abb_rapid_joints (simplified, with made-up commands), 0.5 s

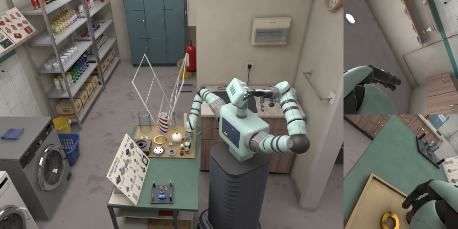R joints -29 83 -23 129 49 -20 12, 212 -330 886, 0 0 -100, 77 64 0, 25, tips 13 14 91, 14 65 92, 5 37 63. L joints 159 91 -49 124 142 -139 56, 153 255 1630, 81 55 -21, -58 69 -44, 81, tips 13 10 103, 18 -89 104, 3 -90 105. Torso joints 361. Base. Camera 922 1086 2340, -32 -76 -57, -91 42 -6
T_ROB_R: MoveAbsJ [-29.2,83.5,-22.7,128.7,48.6,-20.3,12.4], v10, fine, tool0;
T_ROB_R: g_MoveTo 24.8;
T_ROB_R: Set_thumb [13.2,13.6,90.7];
T_ROB_R: Set_index [13.5,65.3,91.6];
T_ROB_R: Set_middle [5.3,36.6,62.5];
T_ROB_L: MoveAbsJ [159.1,90.7,-49.5,124.0,142.4,-138.9,56.3], v10, fine, tool0;
T_ROB_L: g_MoveTo 80.6;
T_ROB_L: Set_thumb [12.8,10.4,103.3];
T_ROB_L: Set_index [17.8,-89.1,104.2];
T_ROB_L: Set_middle [3.4,-89.6,105.2];
Set_torso [361.1];
Set_base [0.0,0.0,0.0];

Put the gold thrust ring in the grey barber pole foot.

T_ROB_R: MoveAbsJ [-28.7,83.2,-22.9,128.7,48.7,-20.9,12.7], v10, fine, tool0;
T_ROB_R: Set_thumb [13.1,13.9,90.2];
T_ROB_R: Set_index [13.6,65.4,91.7];
T_ROB_R: Set_middle [5.3,36.6,62.8];
T_ROB_L: Set_thumb [12.7,10.3,103.3];
T_ROB_L: Set_index [17.8,-89.0,104.3];
Set_base [0.0,0.1,0.0];
